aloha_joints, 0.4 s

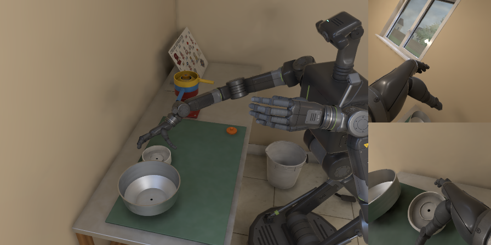R joints 60 30 -58 55 78 -32 36, 700 -169 74, 15 69 -71, 98 -22 0, 96, tips 15 -36 107, 21 130 107, 4 131 108, -12 131 105, -31 125 83. L joints 51 64 12 126 64 -64 95, 416 310 600, 66 -75 -10, -72 -59 -36, 96, tips 15 12 123, 21 -106 124, 4 -106 125, -13 -107 122, -28 -104 102. Torso joints 299. Base. Camera 718 999 1064, -10 -80 -59, -99 15 -3
[0.897, 1.116, 0.204, 2.196, 1.125, -1.124, 1.654, 1.00, 0.015, 0.012, 0.123, 0.021, -0.106, 0.124, 0.004, -0.106, 0.125, -0.013, -0.107, 0.122, -0.028, -0.104, 0.102, 1.050, 0.524, -1.008, 0.968, 1.366, -0.561, 0.629, 1.00, 0.015, -0.036, 0.107, 0.021, 0.130, 0.107, 0.004, 0.131, 0.108, -0.012, 0.131, 0.105, -0.031, 0.125, 0.083, 0.299, 0.000, 0.000, 0.000]

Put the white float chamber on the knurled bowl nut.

[0.896, 1.116, 0.205, 2.197, 1.126, -1.124, 1.654, 1.00, 0.015, 0.012, 0.123, 0.021, -0.106, 0.124, 0.004, -0.106, 0.125, -0.013, -0.107, 0.122, -0.028, -0.104, 0.102, 1.020, 0.467, -1.001, 0.897, 1.377, -0.516, 0.572, 1.00, 0.015, -0.036, 0.106, 0.021, 0.130, 0.107, 0.004, 0.130, 0.108, -0.012, 0.130, 0.105, -0.031, 0.126, 0.084, 0.299, 0.000, 0.000, 0.000]
